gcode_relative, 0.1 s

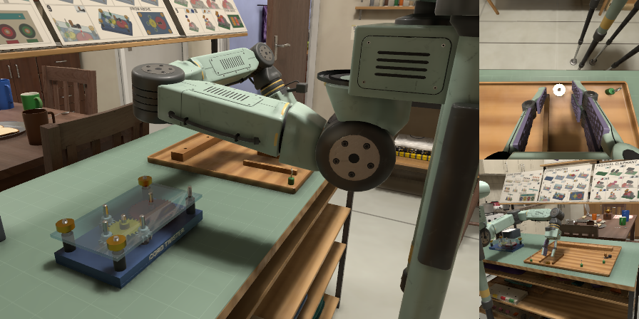R 421 -338 70, -56 0 -83, -1 100 0, 44. Base. Camera 127 559 384, 44 -82 -36, -88 -47 0

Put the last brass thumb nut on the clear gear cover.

G91 G1 X-0.3 Y0.2 Z-0.3 A0.1 B0.1 C-0.1 S44.3
